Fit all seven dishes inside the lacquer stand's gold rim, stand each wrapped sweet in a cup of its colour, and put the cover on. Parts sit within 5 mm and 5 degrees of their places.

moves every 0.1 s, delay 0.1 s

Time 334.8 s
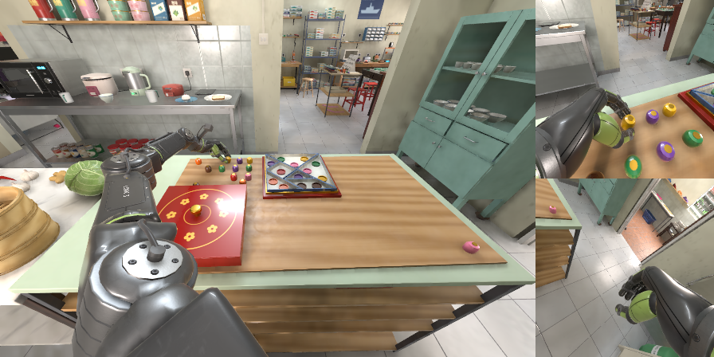C537 R627559191500600501587500549015t515532625i521562625m504562625r488562622l473564609e585556121 L456609430558581499498500400027t515474624i523431625m506432625r490457557l478459551e422561332 E546537

Li500497500m500496500l500501503
Lt500503500i500499500l501502506
Lr500502504
Ll500500503
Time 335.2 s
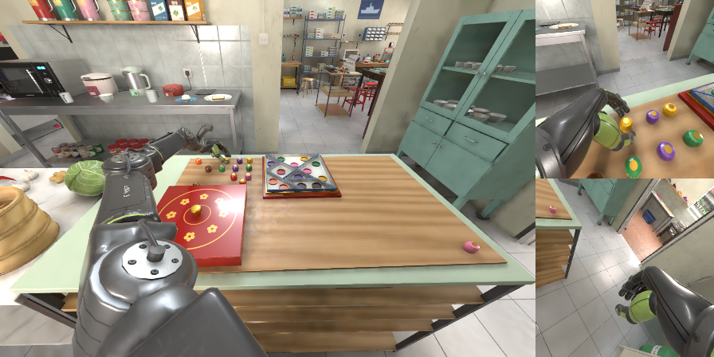C537 R627559191500600501587500549015t515532625i521562625m504562625r488562622l473564609e585556120 L456609430558581499498500400037t515479624i523427625m506427625r490458561l479460556e422561332 E546537

Lr500501503l500500502
Lr500500502
Lr500500502
L501498500l500500501
L501493500500500501500
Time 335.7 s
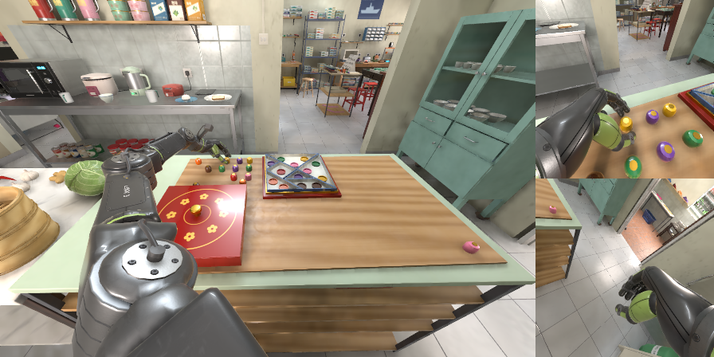C537 R627559191500600501587500549015t515532625i521562625m504562625r488562622l473564609e585556120 L456609430558581499498500400037t515479624i523427625m506427625r490460565l479461559e422561332 E546537

L501488499500499503500
L502485499500497509500
L504487499499496516500
L505491499499495522500
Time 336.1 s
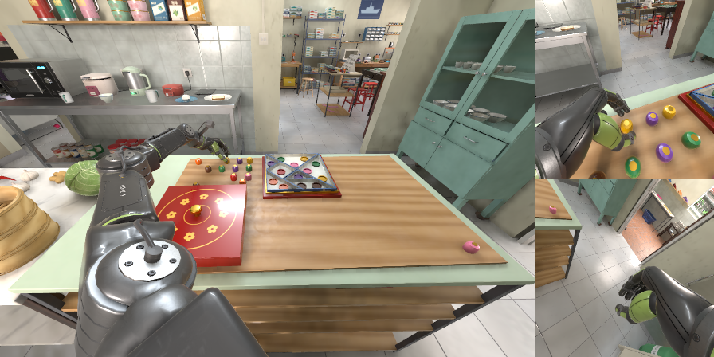C537 R627559191500600501587500549015t515532625i521562625m504562625r488562622l473564609e585556120 L456605430550587500501500400037t515479624i523427625m506427625r490460566l478461560e421558331 E546537

L505495499498494525500
L505498500498493526500
L504498501498493525500
L504498500498495519500
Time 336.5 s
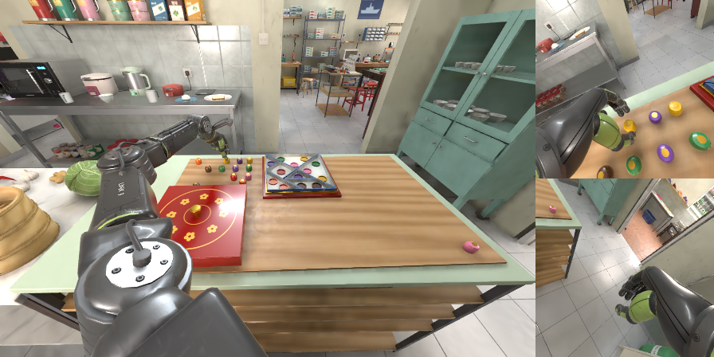C537 R627559191500600501587500549015t515532625i521562625m504562625r488562622l473564609e585556121 L456604430516599501511500401037t515479624i523427625m506427625r490460566l478461560e425558334 E546537

L503499500498497512500
L501500500499498507500
hold
hold
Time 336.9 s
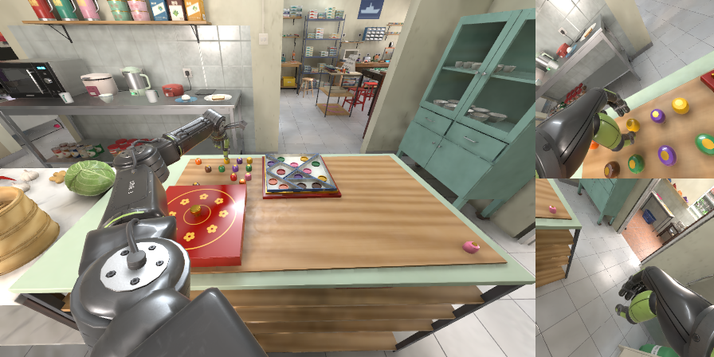C537 R627560191500600501587500549015t515532625i521562625m504562625r488562622l473564609e585556120 L456603430500600500516500401037t515479624i523427625m506427625r490460566l478461560e428559336 E546537

hold
hold
L500506499
L499513500499501499500t500496500i500505500m500505500
L498516500
